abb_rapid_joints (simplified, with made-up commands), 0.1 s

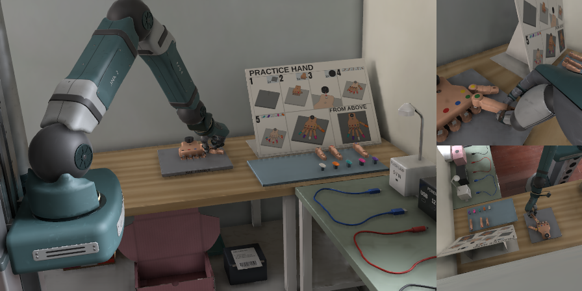R joints -55 45 99 -12 46, 417 565 60, -18 50 -85, 94 34 0, 3, tips 15 35 124, 16 62 125, 6 45 63. Torso joints 568. Base. Camera 216 -954 591, 14 94 -32, 98 -17 -6
MoveAbsJ [-54.8,45.0,99.3,-11.9,45.9], v10, fine, tool0;
g_MoveTo 3.3;
Set_thumb [15.5,35.1,124.0];
Set_index [15.6,62.0,125.0];
Set_middle [6.5,44.9,62.9];
Set_torso [567.9];
Set_base [0.0,0.0,0.0];

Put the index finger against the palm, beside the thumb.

MoveAbsJ [-54.9,45.4,98.9,-12.1,46.0], v30, fine, tool0;
g_MoveTo 0.0;
Set_thumb [16.1,47.7,119.9];
Set_index [17.1,50.9,121.7];
Set_middle [6.4,45.0,63.0];
Set_base [-0.1,0.0,0.0];
